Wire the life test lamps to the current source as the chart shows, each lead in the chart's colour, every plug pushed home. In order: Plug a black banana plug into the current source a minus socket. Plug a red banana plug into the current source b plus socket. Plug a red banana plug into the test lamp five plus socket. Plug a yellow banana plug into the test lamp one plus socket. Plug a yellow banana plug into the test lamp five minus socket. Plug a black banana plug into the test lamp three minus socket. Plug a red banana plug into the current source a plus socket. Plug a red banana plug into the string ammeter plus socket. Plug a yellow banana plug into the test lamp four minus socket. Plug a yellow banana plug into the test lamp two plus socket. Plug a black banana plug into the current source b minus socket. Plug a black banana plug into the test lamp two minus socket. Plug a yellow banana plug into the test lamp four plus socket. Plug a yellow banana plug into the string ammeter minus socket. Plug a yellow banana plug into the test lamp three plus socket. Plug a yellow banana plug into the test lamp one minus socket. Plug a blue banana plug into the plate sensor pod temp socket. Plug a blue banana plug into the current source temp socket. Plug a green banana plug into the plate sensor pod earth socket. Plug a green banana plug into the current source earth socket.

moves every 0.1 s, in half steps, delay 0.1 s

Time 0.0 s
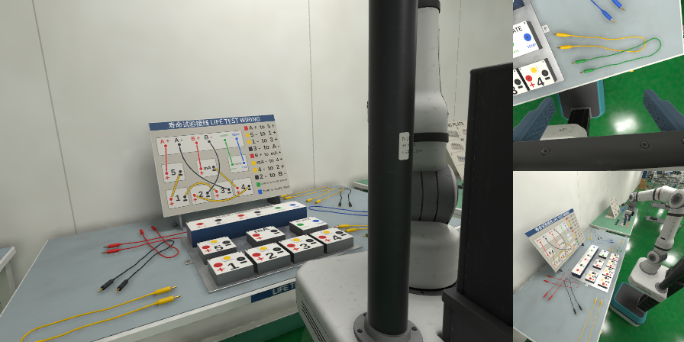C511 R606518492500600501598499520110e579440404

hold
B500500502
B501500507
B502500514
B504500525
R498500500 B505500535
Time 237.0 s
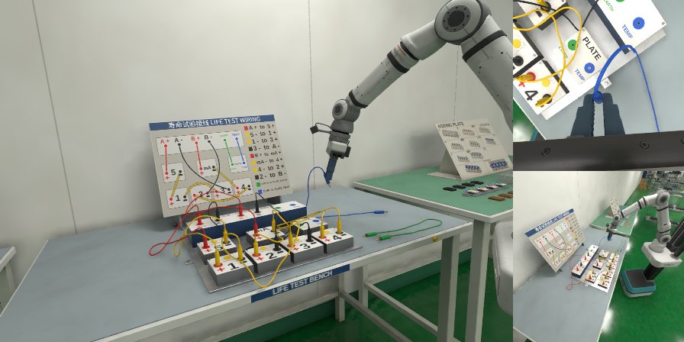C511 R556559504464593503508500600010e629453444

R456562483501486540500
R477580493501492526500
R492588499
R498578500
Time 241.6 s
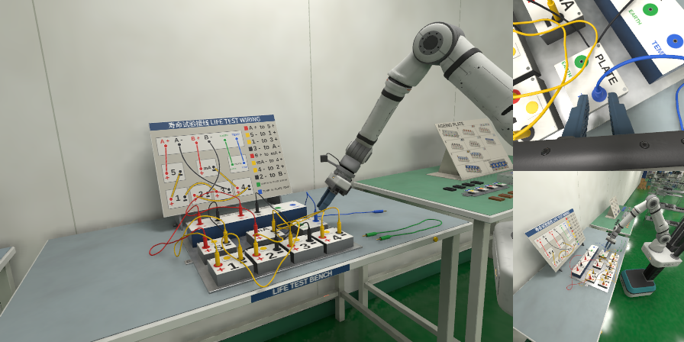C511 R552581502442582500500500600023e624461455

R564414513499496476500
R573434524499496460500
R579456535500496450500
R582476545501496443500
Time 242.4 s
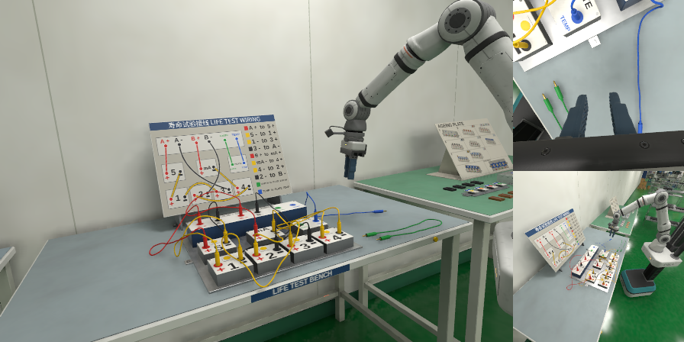C511 R583560515497600500494500600026e631455450

R581502557505494439500
R579506555507496441500
R577512555507494441500
R575520554505494441500
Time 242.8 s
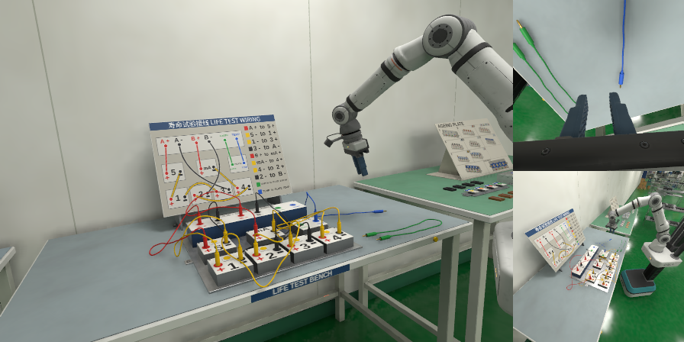C511 R598560525532595503491500600026e627460456

R571530552505494441500
R564550547507494441500
R555572542508494445500
R538592530507496457500
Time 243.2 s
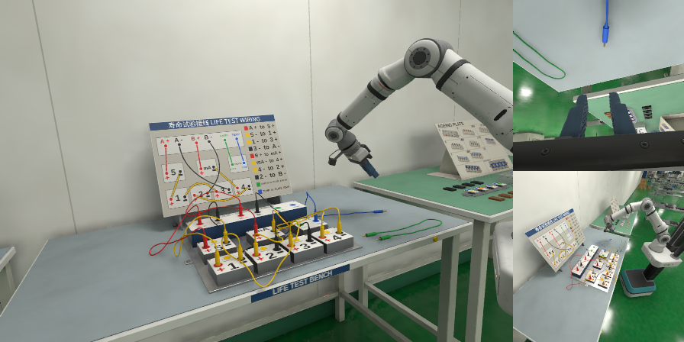C511 R612566535566575508487500599026e619472466

R522598518505496471500
R511588507502498486500
R504570502501498494500
R502542500
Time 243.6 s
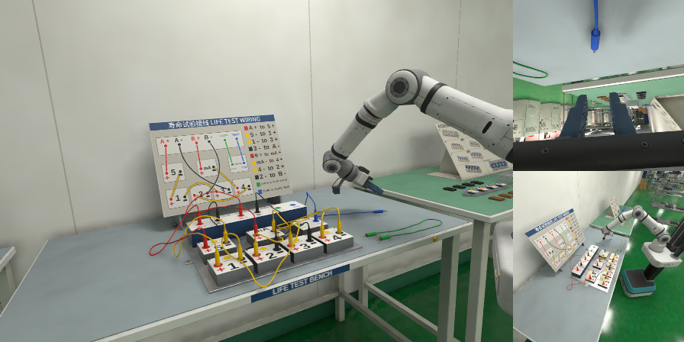C511 R618586539581558512485500599026e611491477

hold
hold
hold
hold
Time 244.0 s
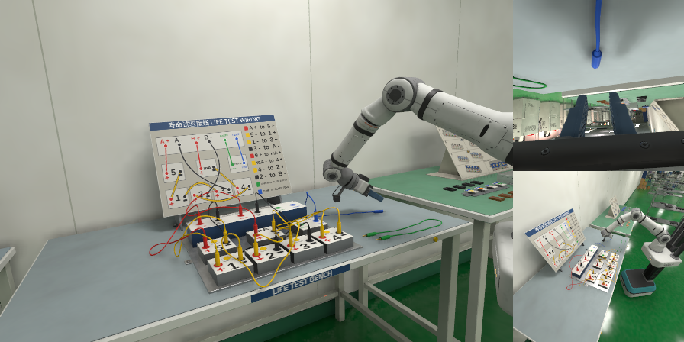C511 R618589539581557513485500599026e611492477

R498518502
R498536502500498498500
R498550502
R498548500
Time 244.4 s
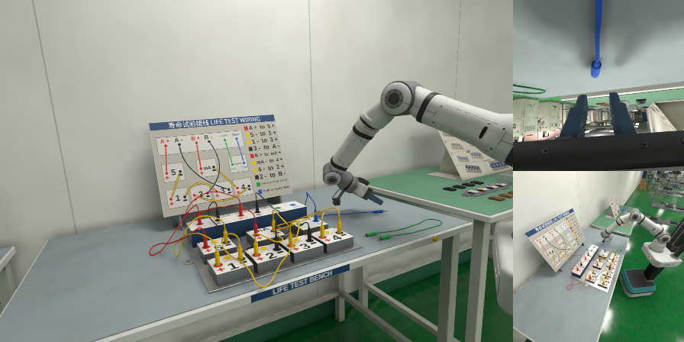C511 R617594540581557513484500599026e610494478

R498540500
R500530500
R500516500
hold
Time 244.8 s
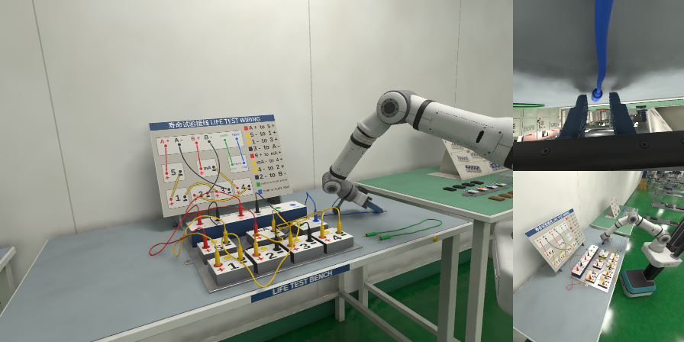C511 R617602540581556513484500599026e608501480

R500500500
R500500500500500500474
hold
hold
hold
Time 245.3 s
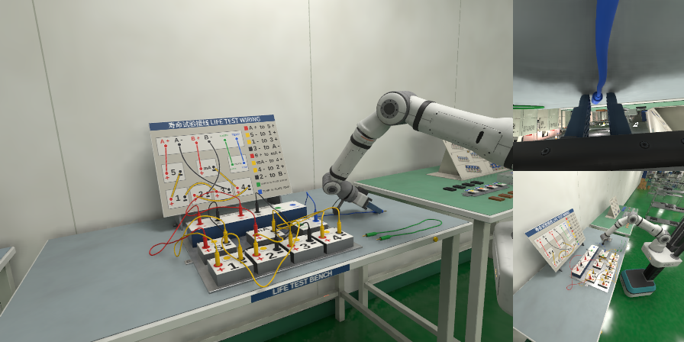C511 R617602540581556513484500599015e608501480

hold
hold
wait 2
R500474500
R500446500
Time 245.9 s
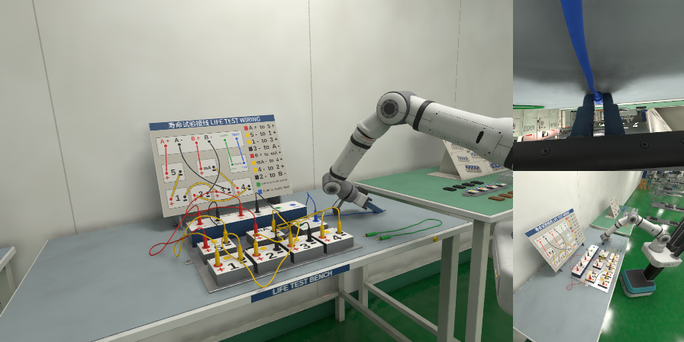C511 R617602540581556513484500599011e608500480

R500416498
R500404498500500502500
R492390499499500506500
R482386498498498514500
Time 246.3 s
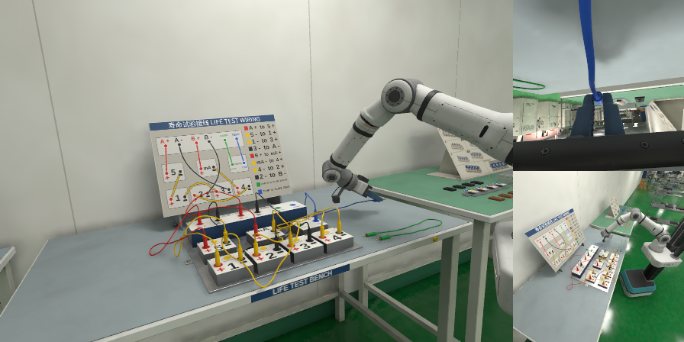C511 R617587540581557514484500599011e611491476

R459392497495496527500
R437408495492492539500
R417432496489490548500
R403454495488490552500
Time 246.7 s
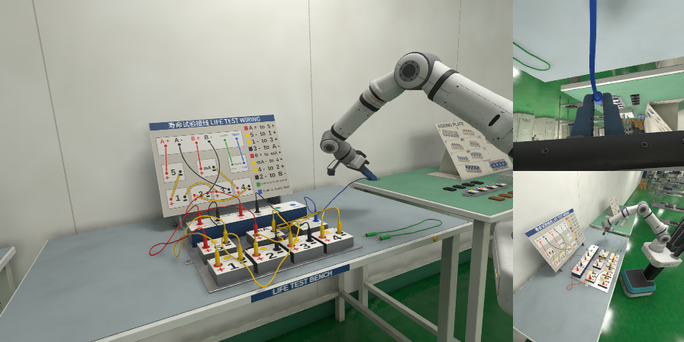C511 R607564539566573514479500598011e617473466

R395474494488490554500
R388482493486490554500
R386490491484490554500
R384494489484490554500
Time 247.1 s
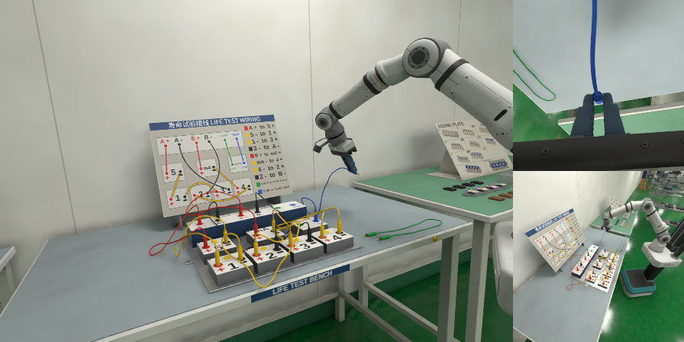C511 R586558537535593510472500596011e619470463

R382498490484490554500
R382498490482490554500
R384502489480490555500
R388506489480490553500
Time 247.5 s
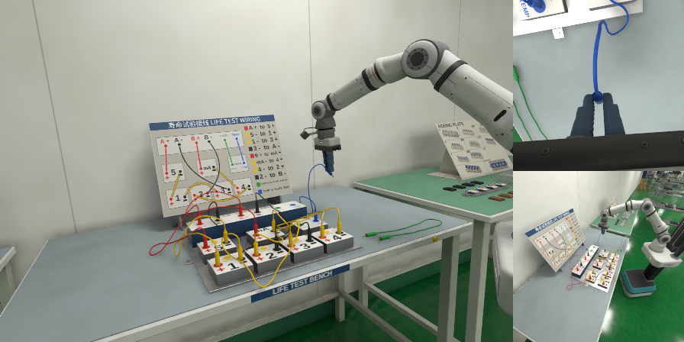C511 R562557535499600499465500594011e617472465

R390506489480492553500
R396510488478492553500
R406522491476490551500
R418538491478490549500
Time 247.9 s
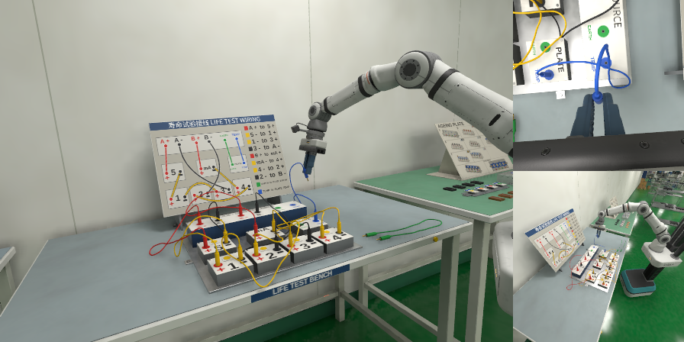C511 R543558532469594486460500591011e615477469

R447560494484494534500
R477574497492498517500
R496572498
R502556500
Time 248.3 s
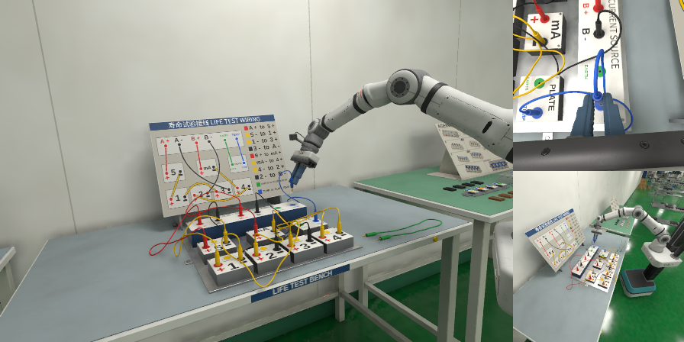C511 R531570531449582474455500589011e612489476

R502532500
hold
hold
hold
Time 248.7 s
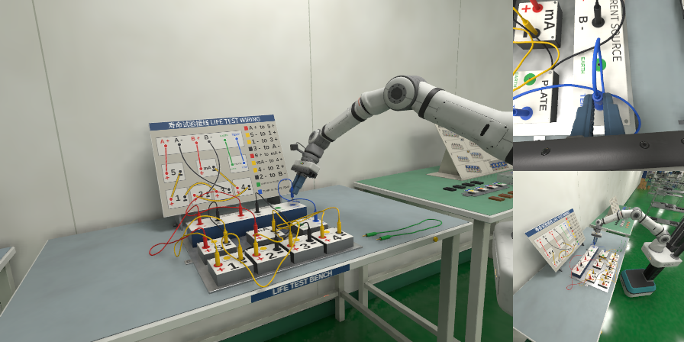C511 R531576531448582474455500589011e612491477

hold
hold
R500500500
R500502500
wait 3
R500508500
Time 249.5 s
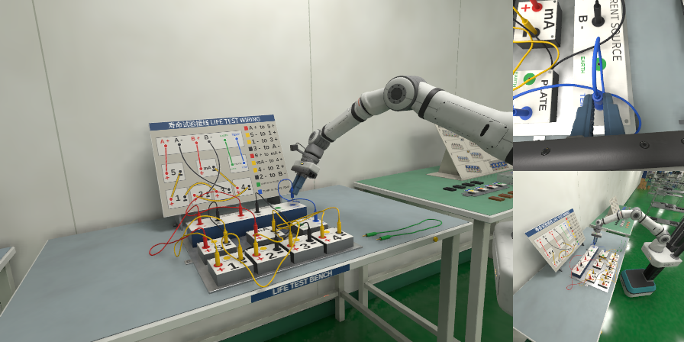C511 R531576531449582474455500589011e612491477

R500518500
R498522500
R500516500
R500512500500500502500
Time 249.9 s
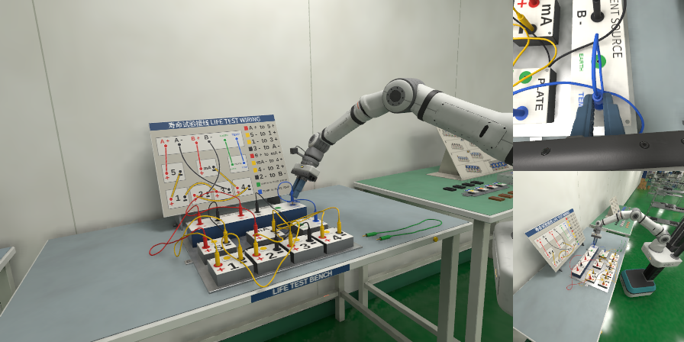C511 R531580531449582474455500589011e611493478

R500512500
hold
hold
hold
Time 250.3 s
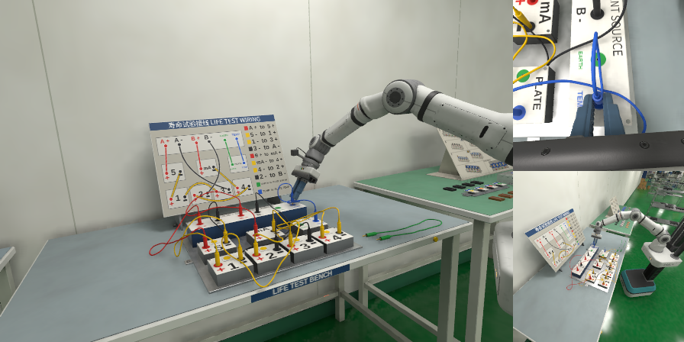C511 R531581531448581474455500589011e611494478

R500514498
R500522498
R498528498
R498526498
R498526498
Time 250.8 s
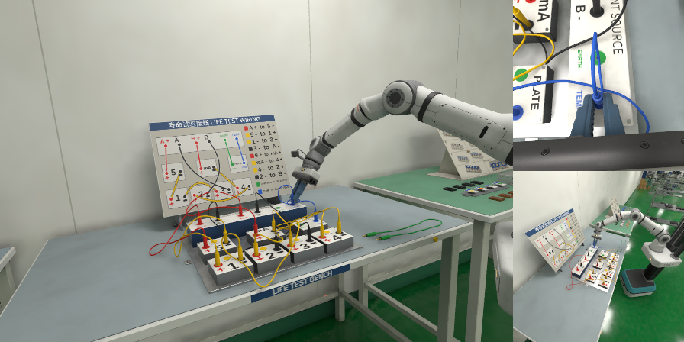C511 R531583531447581474455499589011e611495479

R498522498
R500508498
R500502500
R500500500
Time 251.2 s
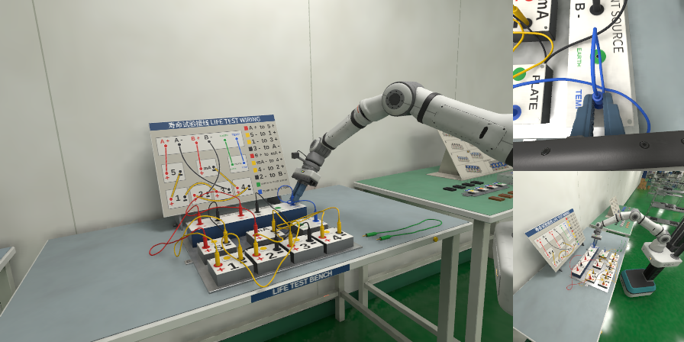C511 R531584531447581474455499589011e611495479

hold
hold
R500500500500500500512
hold
hold
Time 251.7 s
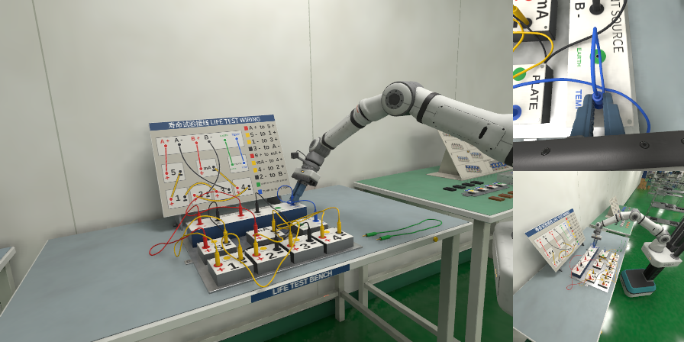C511 R531584531448581474455500589012e611495479

hold
hold
hold
R506486503
R517462508
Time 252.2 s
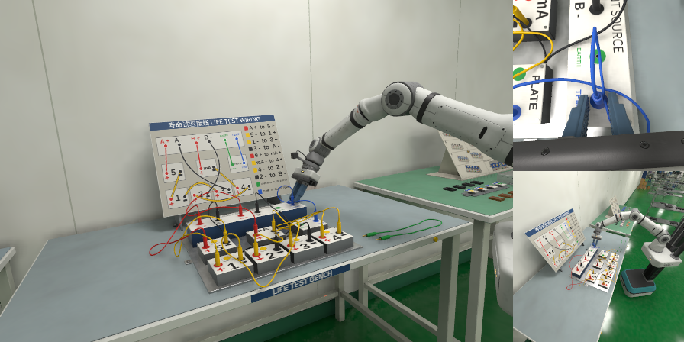C511 R532583532448581474455500589023e611494479

R530434513
R538416518
R544410517502510496500
R550414514505526487500
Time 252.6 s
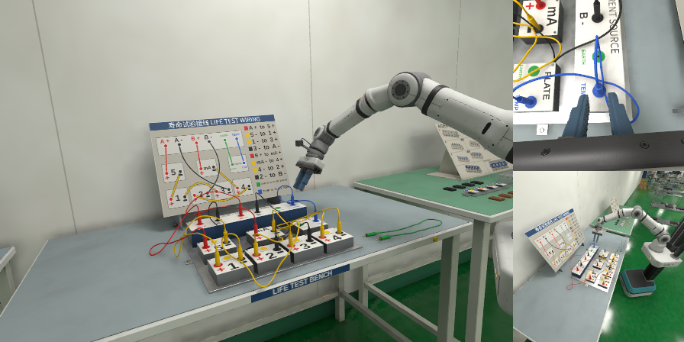C511 R539568535448582475457500590023e617486477

R549428502506538481500
R545450493505546477500
R541472485505550475500
R540482481503552473500
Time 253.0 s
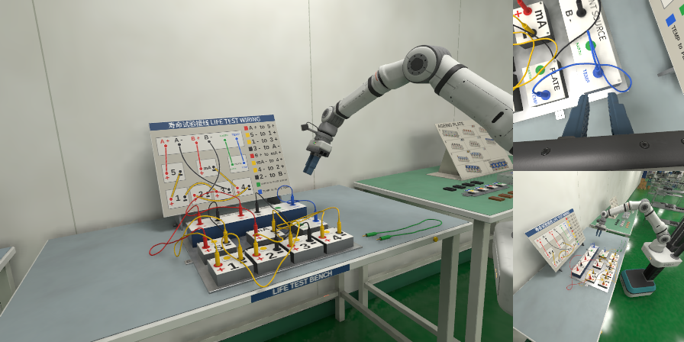C511 R548557534455589494487500599023e623470466

R542486477501552474500
R541490475497552474500
R541492471495552474500
R541494469493552473500
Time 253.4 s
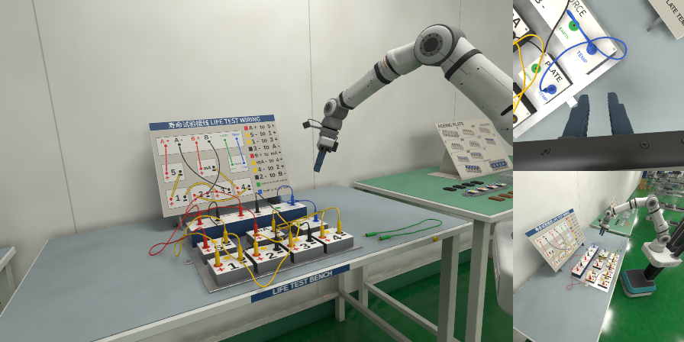C511 R555555530469595505519500598023e624463459

R540494467491552475500
R542496465489552475500
R542496463487552477500
R540496461485552478500
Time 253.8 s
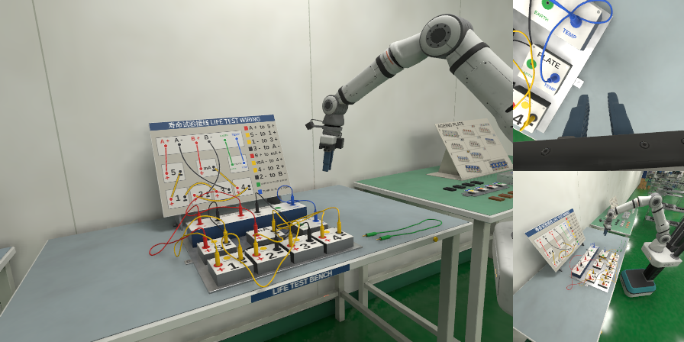C511 R565554522491599506556500583023e625459453

R540496459484552480500
R539498457482550482500
R539498457480550484500
R537498457478552486500
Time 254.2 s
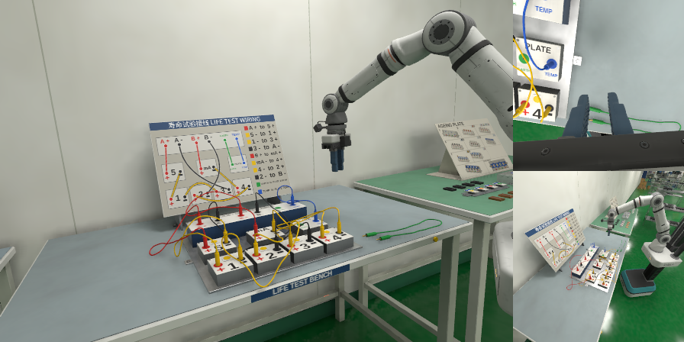C511 R572553515502600497579500561023e625458451

R535500456476552487500
R535500454475552489500
R533500454475552493500
R531500456475552495500
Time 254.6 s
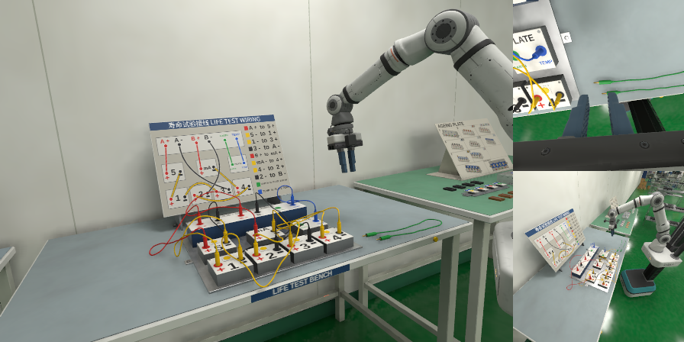C511 R580553505505597477597500524023e628457452

R531500456475550497500
R529502456474550499500
R527504457474552501500
R525504457474552503500
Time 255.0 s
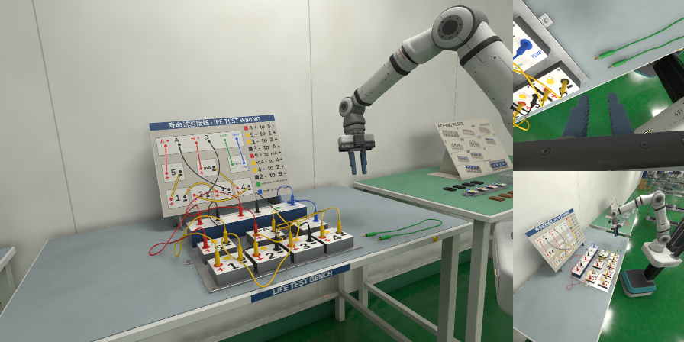C511 R585554497497592461600500492023e632455452

R525504459477552507500
R524506461477550509500
R522508463477550511500
R520512465477550513500
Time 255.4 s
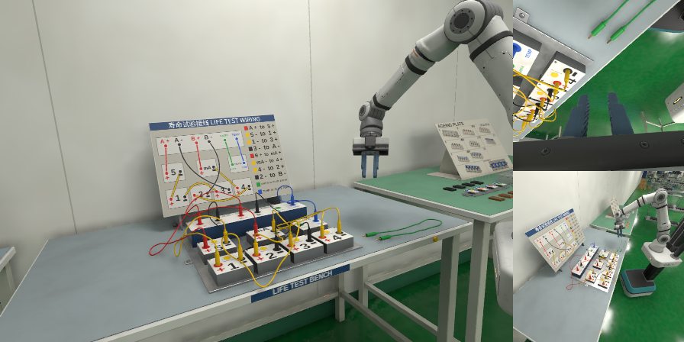C511 R590555489477584451590500457023e639452451

R520512465480552514500
R518516468480552516500
R517522472482552518500
R515530476484552518500
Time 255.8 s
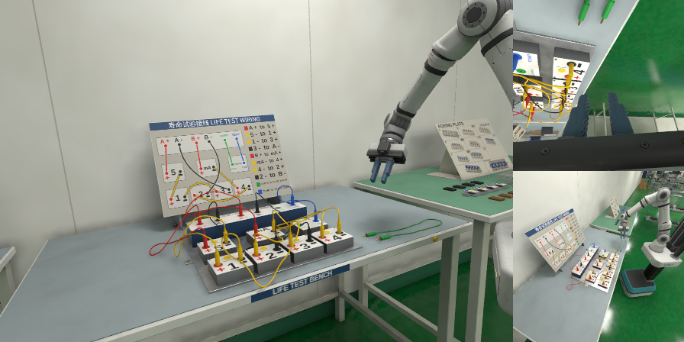C511 R594559482447571454566500425023e648449449

R514544478486550520500
R512564482488548521500
R511586489492540517500
R505600495495526511500
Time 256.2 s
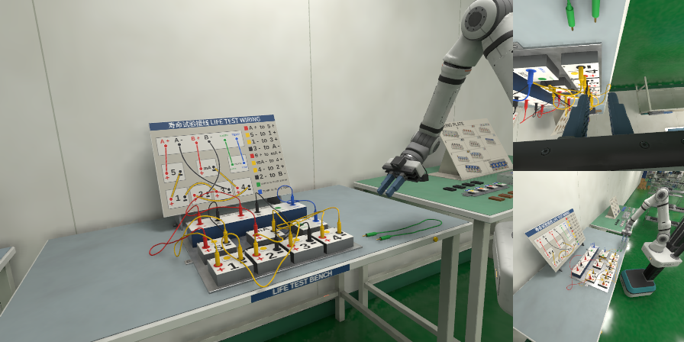C511 R597571478425559470538500407023e651453456

R502598498
R500586500
R500558500
R500528498
